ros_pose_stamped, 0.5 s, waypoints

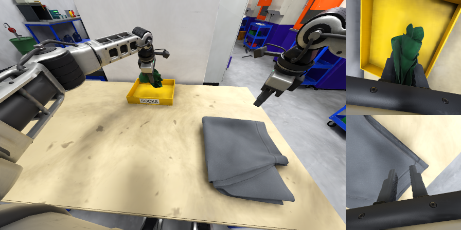R 496 -217 181, 18 2 -98, 85 -50 15, 23. L 663 238 131, 32 4 -94, -94 -13 -33, 20. Base. Head 11 45. Camera 120 16 428, 70 14 -70, 20 -98 0
right_pose: {position: {x: 0.4963, y: -0.2172, z: 0.1813}, orientation: {x: 0.862, y: 0.499, z: 0.082, w: 0.038}}
right_gripper: {position: 0.0230}
left_pose: {position: {x: 0.6631, y: 0.2385, z: 0.1311}, orientation: {x: -0.744, y: 0.647, z: -0.110, w: 0.125}}
left_gripper: {position: 0.0204}
base: {forward: 0.0000, left: 0.0000, turn_left: 0.000}
head: {pan: 0.201, tilt: 0.781}

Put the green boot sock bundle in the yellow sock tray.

right_pose: {position: {x: 0.4967, y: -0.2165, z: 0.1811}, orientation: {x: 0.862, y: 0.498, z: 0.084, w: 0.037}}
left_pose: {position: {x: 0.6909, y: 0.2513, z: 0.0878}, orientation: {x: -0.743, y: 0.647, z: -0.112, w: 0.129}}
left_gripper: {position: 0.0180}
base: {forward: 0.0001, left: 0.0000, turn_left: 0.000}
